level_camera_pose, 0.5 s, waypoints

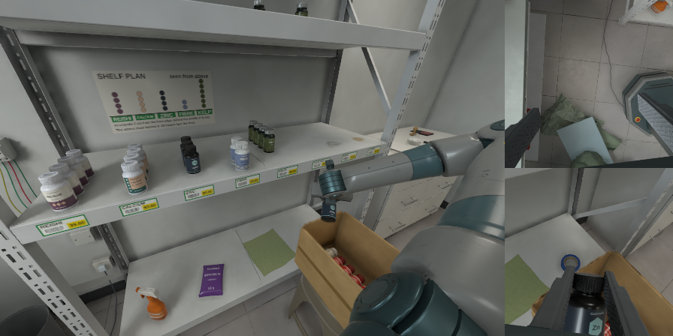R 320 466 619, 33 69 65, 92 -10 -37, 38. L -711 3 -101, 0 100 0, 76 0 64, 128. Base. Head -40 28. Camera 1107, 0 46 89, 100 0 0
R580616405533569565592490463038 L322501225500600500576500564128 B500500500 E500500

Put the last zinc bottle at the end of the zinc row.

R543613416511519597599488491028
